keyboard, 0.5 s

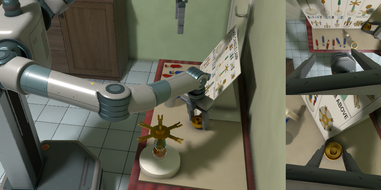R 212 954 995, 15 98 14, 69 0 -72, 59. L 141 645 1285, 0 100 0, -2 0 -100, 128. Camera 988, -1 63 78, 100 2 0

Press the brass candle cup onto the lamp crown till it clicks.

R> a4 r43 s5 x10
